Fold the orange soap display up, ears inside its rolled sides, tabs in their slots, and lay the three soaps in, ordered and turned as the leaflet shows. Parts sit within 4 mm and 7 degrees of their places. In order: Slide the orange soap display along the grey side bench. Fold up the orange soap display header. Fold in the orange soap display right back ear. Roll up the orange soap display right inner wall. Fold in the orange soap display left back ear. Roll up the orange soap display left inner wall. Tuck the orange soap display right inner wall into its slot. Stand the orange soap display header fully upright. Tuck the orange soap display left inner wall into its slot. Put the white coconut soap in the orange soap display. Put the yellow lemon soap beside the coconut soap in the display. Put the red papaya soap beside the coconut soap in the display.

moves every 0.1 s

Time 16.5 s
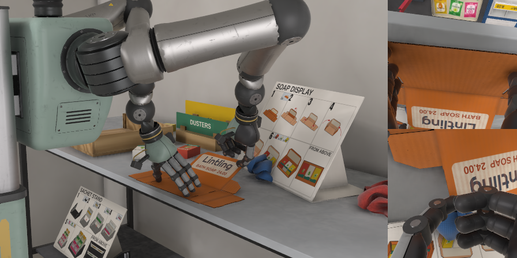C511 R531597624493589545435462566000t500507642i523511608m500511608r477511608e544501525 L487611615536590522438506578126t500579643i523422645m500426647r477426647e457493652

R498500502t500502499 Lt500475508i500527508
Rt500490507 Lt500475507i500529508
Rt500488508 Lt500475507
Rt500489506 Lt500474507i500531508
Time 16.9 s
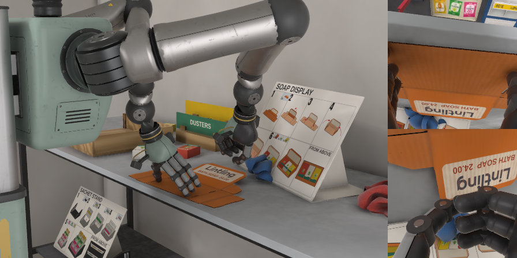C511 R531597624493589545435462566000t500507642i523511608m500511608r477511608e544501525 L487611615536590522438506578126t500578644i523422645m500426647r477426647e457493651

R501500501 Li500532508
R502501501 Lt500473508
Lt500472508i500534509
hold
